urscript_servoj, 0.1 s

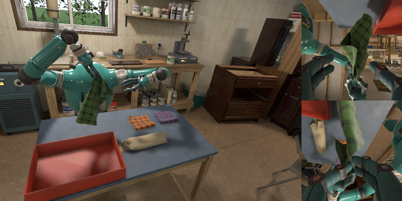R joints 137 49 -43 81 121 -105 -115, 445 -2 358, -9 48 -87, -96 -27 -4, 0, tips 0 -7 143, 12 6 145, -12 8 145. L joints 107 96 -55 103 -13 70 24, 448 156 285, -14 -92 -36, 99 -15 0, 67, tips 0 43 145, 12 -42 146, -12 -42 146. Torso joints 321. Base. Camera 1330 -113 689, -79 40 -46, 40 91 11
servoj([2.3920, 0.8606, -0.7520, 1.4092, 2.1129, -1.8337, -2.0025]) # right
rq_move(255) # right
set_thumb([0.000, -0.007, 0.143]) # right
set_index([0.012, 0.006, 0.145]) # right
set_middle([-0.012, 0.008, 0.145]) # right
servoj([1.8729, 1.6791, -0.9619, 1.7973, -0.2280, 1.2233, 0.4173]) # left
rq_move(119) # left
set_thumb([0.000, 0.043, 0.145]) # left
set_index([0.012, -0.042, 0.146]) # left
set_middle([-0.012, -0.042, 0.146]) # left
set_torso([0.321])
set_base([0.000, 0.000, 0.0000])

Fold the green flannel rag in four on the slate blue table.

servoj([2.3950, 0.8607, -0.7445, 1.3944, 2.1172, -1.8397, -2.0143]) # right
set_thumb([0.000, 0.010, 0.134]) # right
set_index([0.012, -0.007, 0.138]) # right
set_middle([-0.012, -0.006, 0.139]) # right
servoj([1.8710, 1.6767, -0.9585, 1.7980, -0.2217, 1.2156, 0.4125]) # left
set_middle([-0.012, -0.042, 0.147]) # left
